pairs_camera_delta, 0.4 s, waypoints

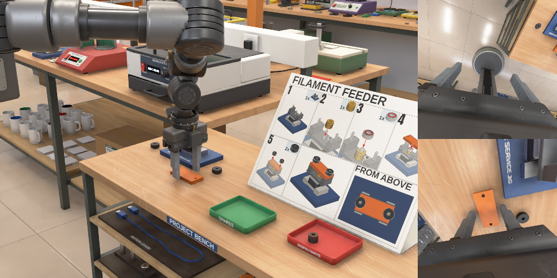R -58 80 1390, 1 93 36, 75 -24 62, 56. L -458 -296 1504, 1 93 36, 73 24 -64, 110. Base. Camera 596, -1 -93 -36

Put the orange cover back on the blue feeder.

R: position x=+0 y=+7 z=+3 rotation rx=-0.1 ry=+0.1 rz=-0.1 grip=-40 | L: position x=+0 y=+0 z=+0 | base forward=+0 left=+0 turn_left=+0.0
